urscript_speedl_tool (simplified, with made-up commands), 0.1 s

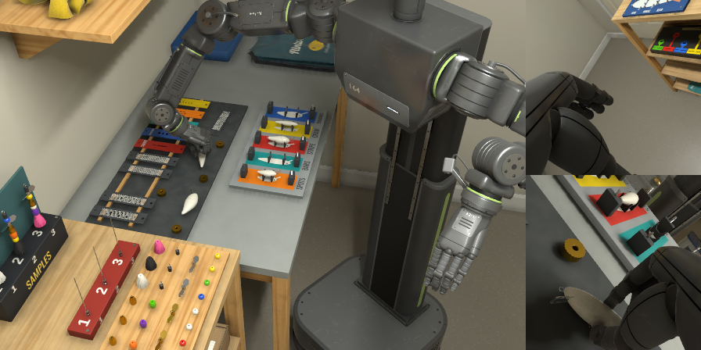R -203 1108 1329, 4 100 1, 100 -4 7, 9, tips 13 22 104, 14 51 105, 5 37 58, -8 34 51, -17 33 47. L 296 789 638, 0 100 0, 64 0 77, 81, tips 13 10 103, 18 -89 104, 3 -90 105, -11 -90 102, -24 -88 86. Base. Camera 1963, -1 67 74, 100 2 0

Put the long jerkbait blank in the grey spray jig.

right: speedl(in_tool([-0.001, 0.073, -0.105, 0.04, 0.05, 0.77]), a=5)
right: rq_move(255)
right: set_thumb([0.000, 0.000, 0.000])
right: set_index([0.000, 0.000, 0.000])
right: set_middle([0.000, 0.001, -0.016])
right: set_ring([-0.010, -0.001, -0.010])
right: set_little([-0.004, 0.000, -0.020])
left: speedl(in_tool([0.000, 0.000, 0.000, 0.00, 0.00, 0.00]), a=5)
left: rq_move(0)
left: set_thumb([0.000, 0.000, 0.000])
left: set_index([0.000, 0.000, 0.000])
left: set_middle([0.000, 0.000, 0.000])
left: set_ring([0.000, 0.000, 0.000])
left: set_little([0.000, 0.000, 0.000])
set_base([0.000, 0.000, 0.00])
